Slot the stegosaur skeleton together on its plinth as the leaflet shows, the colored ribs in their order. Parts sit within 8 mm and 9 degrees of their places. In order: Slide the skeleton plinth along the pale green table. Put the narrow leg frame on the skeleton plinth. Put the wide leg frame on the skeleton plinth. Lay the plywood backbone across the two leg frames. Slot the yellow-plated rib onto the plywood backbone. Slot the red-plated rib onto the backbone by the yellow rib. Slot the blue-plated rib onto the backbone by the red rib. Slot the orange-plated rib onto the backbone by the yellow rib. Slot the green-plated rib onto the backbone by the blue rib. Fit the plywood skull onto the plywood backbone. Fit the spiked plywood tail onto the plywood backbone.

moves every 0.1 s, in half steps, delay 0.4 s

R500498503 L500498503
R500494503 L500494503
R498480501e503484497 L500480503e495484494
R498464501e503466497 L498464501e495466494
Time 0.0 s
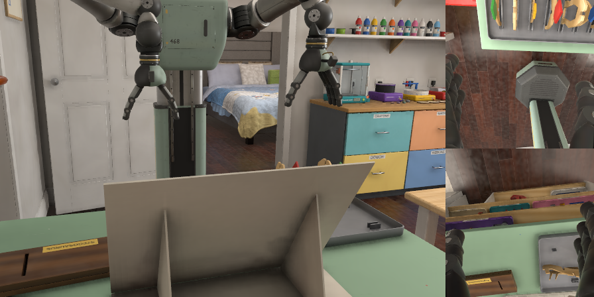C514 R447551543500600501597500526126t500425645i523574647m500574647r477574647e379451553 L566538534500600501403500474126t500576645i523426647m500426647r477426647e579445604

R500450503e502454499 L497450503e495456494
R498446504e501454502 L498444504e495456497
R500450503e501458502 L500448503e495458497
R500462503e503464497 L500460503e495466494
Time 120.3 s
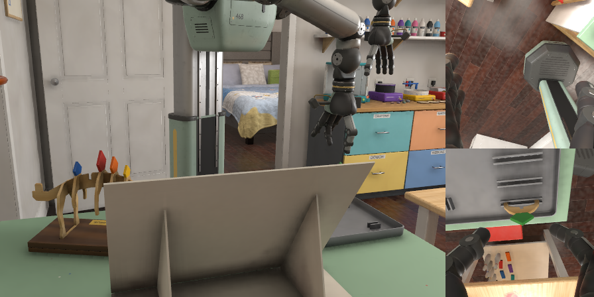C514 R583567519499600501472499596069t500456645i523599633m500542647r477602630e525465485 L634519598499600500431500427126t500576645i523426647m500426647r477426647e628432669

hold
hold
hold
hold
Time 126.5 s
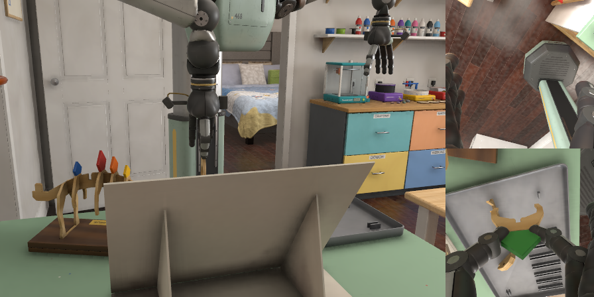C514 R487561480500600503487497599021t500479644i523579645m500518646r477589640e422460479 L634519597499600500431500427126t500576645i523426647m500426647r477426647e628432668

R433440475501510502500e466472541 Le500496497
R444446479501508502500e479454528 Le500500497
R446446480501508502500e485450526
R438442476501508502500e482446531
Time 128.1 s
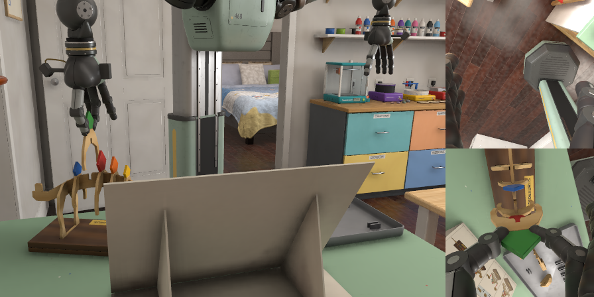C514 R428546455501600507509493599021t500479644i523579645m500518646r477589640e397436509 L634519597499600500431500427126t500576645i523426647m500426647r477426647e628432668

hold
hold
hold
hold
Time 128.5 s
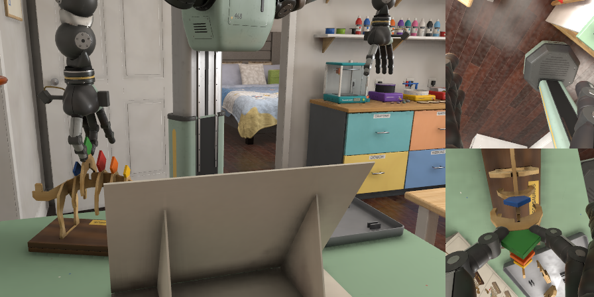C514 R427558455501600507509493599021t500479644i523579645m500518646r477589640e399441504 L634519597499600500431500427126t500576645i523426647m500426647r477426647e628432668

hold
R503498503
R502496506
R501496504
R500498503
hold
R500500503
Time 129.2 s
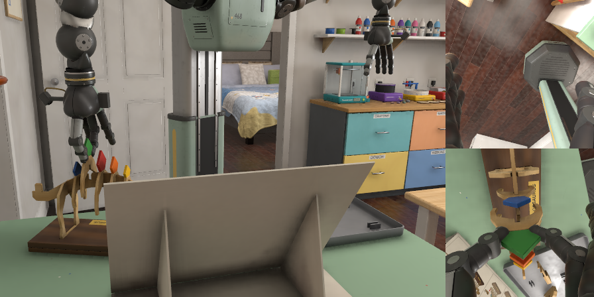C514 R427558455501600506509494599021t500479644i523579645m500518646r477589640e399441504 L634519597499600500431500427126t500576645i523426647m500426647r477426647e628432668

R498504501503500500500
R498508501504500499500
R500512500503500497500
R500516503502500499500
R500516503
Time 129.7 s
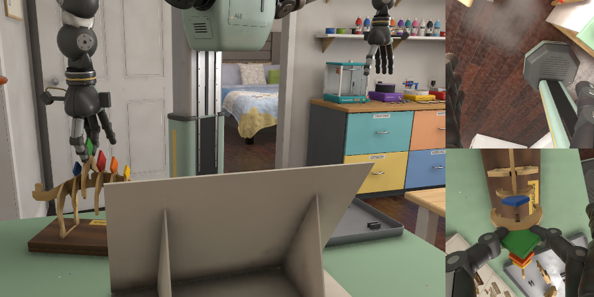C514 R428558456501600506509494599021t500479644i523579645m500518646r477589640e399441504 L634519597499600500431500427126t500576645i523426647m500426647r477426647e628432668

R500516503
R500516503
R500516503
R500516503
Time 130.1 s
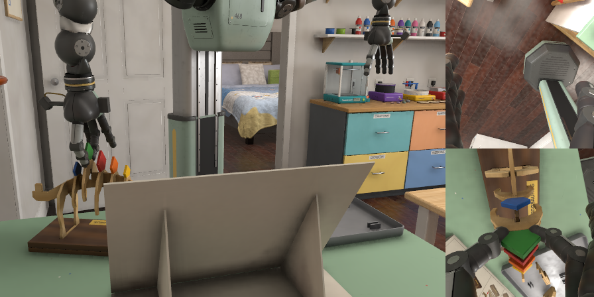C514 R427561455502600509509491599021t500479644i523579645m500518646r477589640e400443502 L634519597499600500431500427126t500576645i523426647m500426647r477426647e628432668

R500514503
R500508503
hold
hold
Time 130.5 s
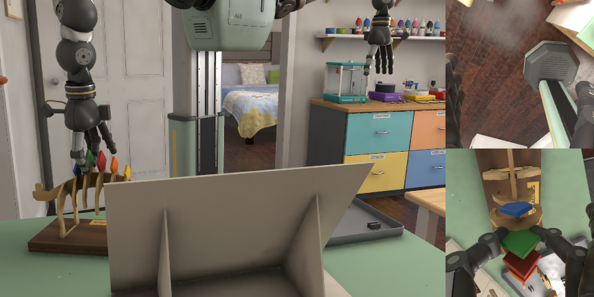C514 R427565456502600509509491599021t500479644i523579645m500518646r477589640e401444500 L634519597499600500431500427126t500576645i523426647m500426647r477426647e628432668

R498500501t500512496m500477490
Rt500502501i500499500m500491498r500498501
Rt500480507i500497501m500509504r500494503
Rt500457505i500496501m500534505r500490505
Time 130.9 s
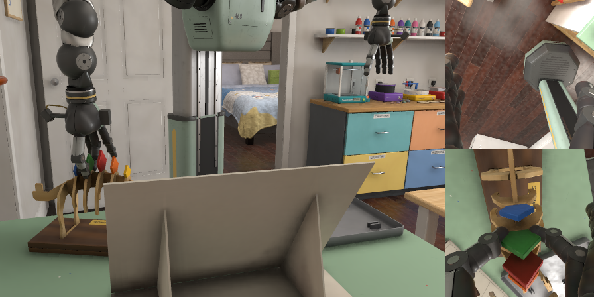C514 R428567456502600509509491599021t500479644i523579645m500518646r477589640e401445499 L634519597499600500431500427126t500576645i523426647m500426647r477426647e628432668

Rt500452501m500552501r500489504
Rt500459496m500545498
Rt500477495r500496500
Rt500488495m500512496r500501498
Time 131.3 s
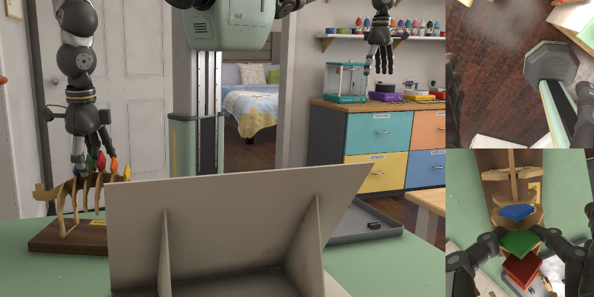C514 R428567455502600509509491599031t500472648i523577646m500521648r477583644e401445499 L634519597499600500431500427126t500576645i523426647m500426647r477426647e628432668

Rt500493497m500506498r500501499
hold
R500494503t500500499i500497500m500499499r500498500
R500480500t500505500i500494500m500494500r500495500
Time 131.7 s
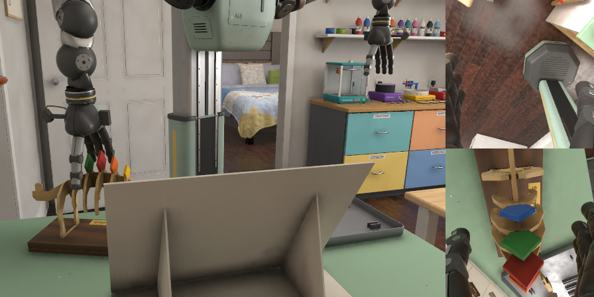C514 R427567455502600509509491599123t500429647i523574646m500570648r477573647e401445499 L634519597499600500431500427126t500576645i523426647m500426647r477426647e628432668

R502464499t500509500i500491500m500491500r500491500
R506456498t500510500i500490500m500490500r500490500
R516458497500502500500t500510500i500489500m500490500r500489500
R536472496498506501500t500508500i500489500m500489500r500489500
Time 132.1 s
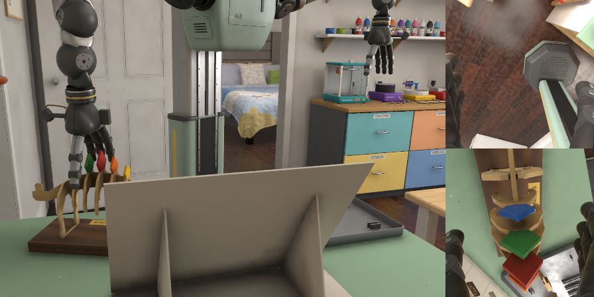C514 R427566455502600509509491599126t500425645i523573646m500572647r477572647e401445499 L634519597499600500431500427126t500576645i523426647m500426647r477426647e628432668

R560486497498510501500t500507500i500489500m500489500r500489500
R581504500498512501500t500506500i500488500m500489500r500489500
R593514503498514501500t500507499i500488500m500489500r500489500
R602520506498514501500t500507499i500488500m500489500r500489500
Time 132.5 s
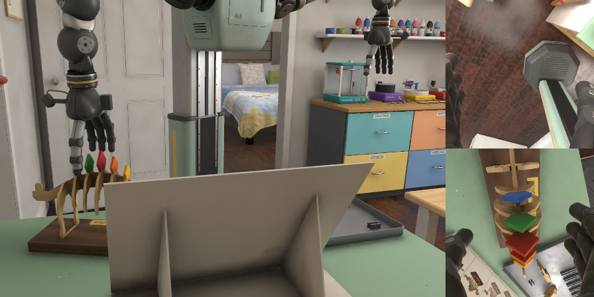C514 R430558454502600508510491599106t500436646i523560647m500560647r477560647e400442501 L634519597499600500431500427126t500576645i523426647m500426647r477426647e628432668

R600520508498514501500t500508499i500488500m500489500r500489500
R603522511498514501500t500509500i500490500m500489500r500489500
R601522512497512500500t500510500i500495500m500495500r500495500
R604522515497512500500t500511500i500496500m500495500r500495500
